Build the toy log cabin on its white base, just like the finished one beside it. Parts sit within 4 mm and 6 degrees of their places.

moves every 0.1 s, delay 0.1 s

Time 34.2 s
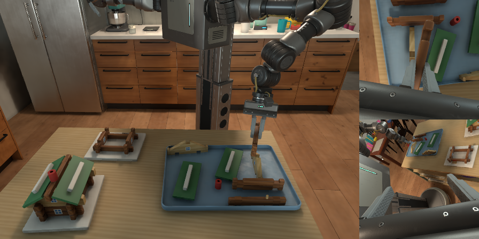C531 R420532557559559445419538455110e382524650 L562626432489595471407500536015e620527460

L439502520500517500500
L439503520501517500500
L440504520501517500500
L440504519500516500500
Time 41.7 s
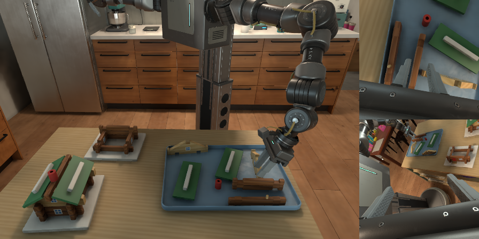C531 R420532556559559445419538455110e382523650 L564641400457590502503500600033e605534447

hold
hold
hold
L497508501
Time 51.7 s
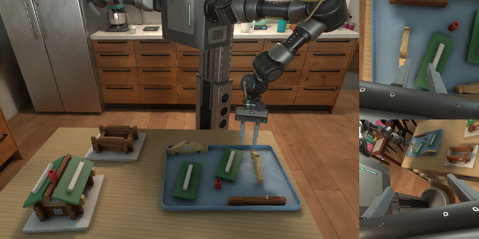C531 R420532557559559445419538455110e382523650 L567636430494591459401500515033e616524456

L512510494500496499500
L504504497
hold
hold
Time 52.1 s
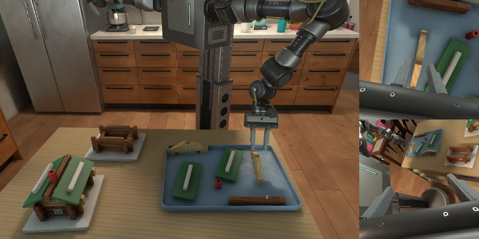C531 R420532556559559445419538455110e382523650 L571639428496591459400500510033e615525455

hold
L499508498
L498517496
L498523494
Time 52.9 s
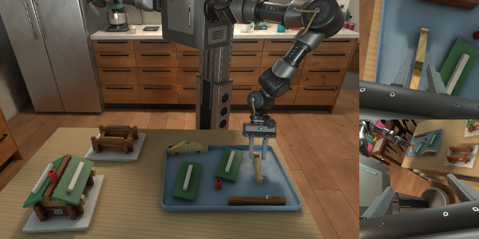C531 R420532556559559445419538455110e382523650 L571650425496591459400500510033e609532450

L500502500
hold
L500500499500500500467
hold
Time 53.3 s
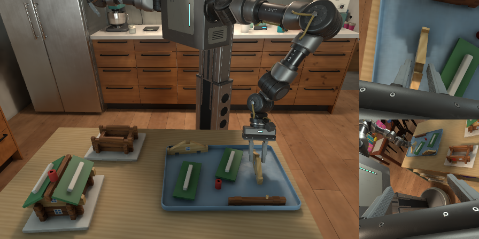C531 R420532557559559445419538455110e382523650 L571651425496591459400500510031e609532450

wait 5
R500500500
hold
hold
L499489501
L495478502
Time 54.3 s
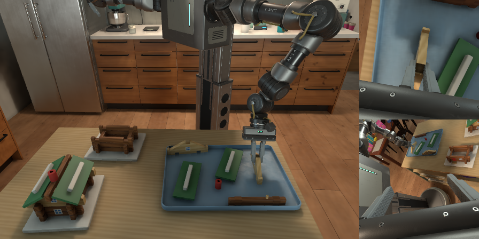C531 R420532557559559445419538455110e382523650 L571651425496591459400500510016e609532450

L484467505
L470464508
L457467511
L450475512
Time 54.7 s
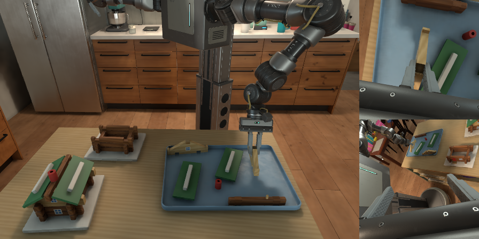C531 R420531557559559445419538455110e382523650 L563638427496591459400500510016e611529451

L446484513500499500500
L443489513
L442494514
L442496515e426530470
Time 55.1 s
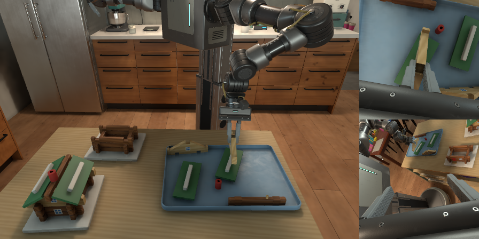C531 R420532556559559445419538455110e382523650 L542632432496591459400500509016e594540441

L441497516e417519472
L441497515e411503476
L442497515e406490484
L443497514e410482491
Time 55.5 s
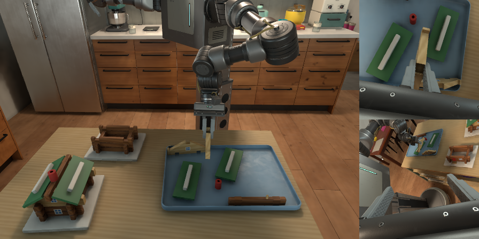C531 R420532556559559445419538455110e382523650 L519631438496591459400500509016e560543431

L444497515e413478500
L444497515e419475506
L444497515e422472513
L444496515500499500500e428475520
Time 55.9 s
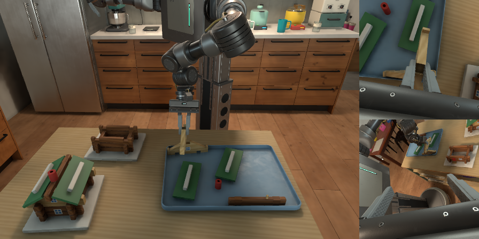C531 R420532557559559445419538455110e382523650 L497630443497591459400500509016e528534433

L443496515e437484521
L443497516e442485526
L443498515e448489527
L443497515e455493527
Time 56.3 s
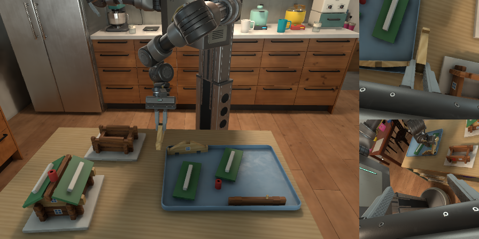C531 R420532557559559445419538455110e382524650 L475629449497591459400500508016e504528442

L442496515e459500527
L443497516e462503528
L443497515e462502531
L443497515
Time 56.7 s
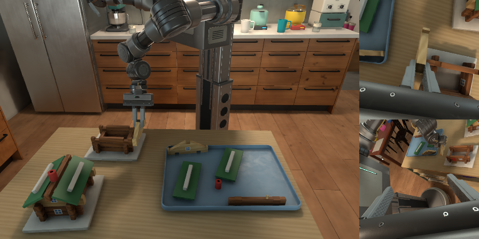C531 R420532557559559445419538455110e382523650 L453628454497591459400501508016e489528453

L443498515500500501500
L444498515
L445500514
L448502513
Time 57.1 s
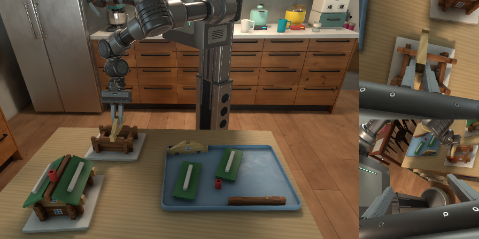C531 R420532557559559445419538455110e382523650 L431627460497591459400500507016e475531468

L459505511
L472507507
L486506503
hold
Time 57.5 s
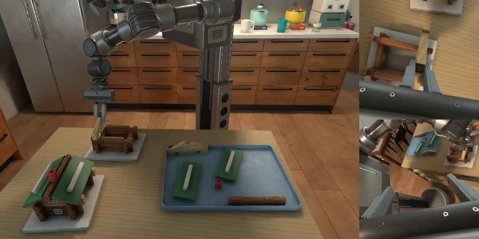C531 R420532557559559445419538455110e382523650 L416630464497591459400500508016e468536479

hold
L501500500500499500500
L500499500
hold
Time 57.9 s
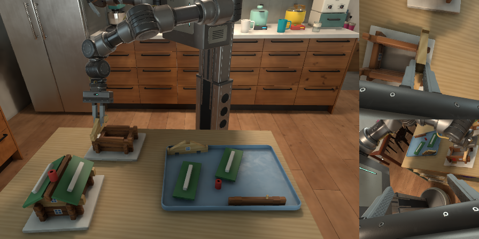C531 R420532556559559445419538455110e382523650 L415630463497591459400500507016e468536480

hold
L500507500
L500513500
L500515500
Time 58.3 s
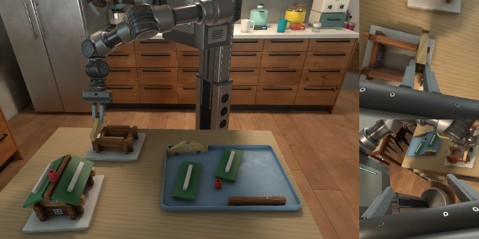C531 R420532557559559445419538455110e382523650 L415631464497591459400500507016e467538481

L499511500
L500510500
L501509500
hold
